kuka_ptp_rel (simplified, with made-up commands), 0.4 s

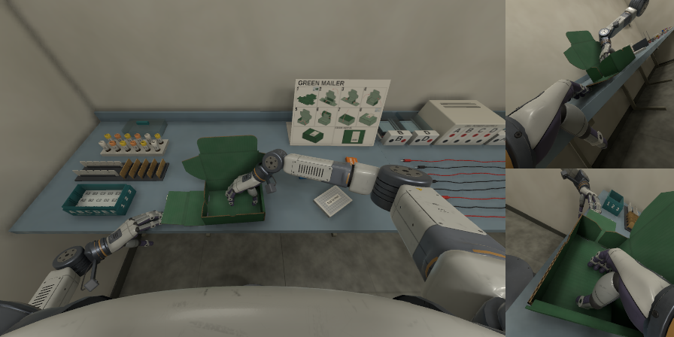R joints 60 24 -88 87 96 -50 -35, 442 37 19, -22 3 -98, 2 100 2, 68, tips 15 6 125, 21 89 125, 3 89 124, -13 89 121, -27 91 109. L joints -28 36 17 85 130 -68 -102, 344 355 -20, 36 -58 -73, -54 51 -67, 96, tips 15 12 123, 21 -105 124, 4 -106 125, -13 -107 122, -27 -102 103. Torso joints 732. Base. Head 0 52. Camera 123 0 636, 62 0 -79, 0 -100 0

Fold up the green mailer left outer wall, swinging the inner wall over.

R: PTP_REL {A1 0.00, A2 -0.03, A3 0.05, A4 -0.10, A5 0.08, A6 -0.07, A7 -0.09}
R: GRIP(70.7)
R: SET_thumb({thumb_x 0.2, thumb_y -0.8, thumb_z -1.1})
R: SET_middle({middle_x 0.8, middle_y 0.6, middle_z 1.3})
L: PTP_REL {A1 -2.88, A2 0.44, A3 1.75, A4 6.81, A5 -0.59, A6 2.95, A7 4.09}
L: SET_middle({middle_x 0.8, middle_y -1.0, middle_z 0.0})
